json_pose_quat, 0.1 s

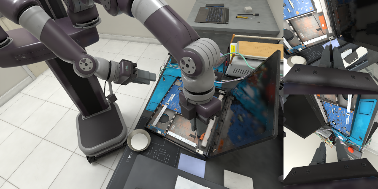R 432 326 935, 14 86 -49, -60 -32 -73, 31. L 657 379 893, 21 6 -98, 97 14 22, 11. Camera 811 177 1291, -66 19 -73, 38 92 -10
{"right": {"position": [0.432, 0.326, 0.935], "rotation": [0.495, -0.805, 0.310, 0.103], "gripper": 0.031}, "left": {"position": [0.657, 0.379, 0.893], "rotation": [0.062, 0.648, 0.754, 0.091], "gripper": 0.011}}

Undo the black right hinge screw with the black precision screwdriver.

{"left": {"position": [0.657, 0.378, 0.894], "rotation": [0.036, 0.810, 0.576, 0.105], "gripper": 0.000}}
